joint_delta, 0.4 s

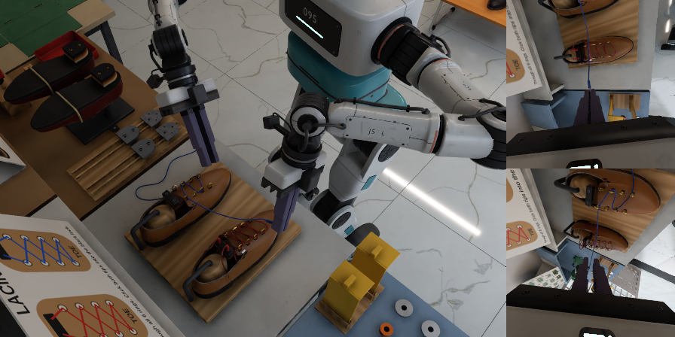R joints 89 18 -76 87 96 -59 138, 514 121 265, 15 68 -72, -92 -18 -36, 12. L joints 131 62 -118 115 90 -84 -30, 479 334 250, 34 14 -93, -92 -17 -36, 2. Torso joints 358. Base. Camera 737 679 1071, -29 -49 -82, -82 57 -4

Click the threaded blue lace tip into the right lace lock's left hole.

R504485498497493502514500 L466551539498557598443498 B500500500
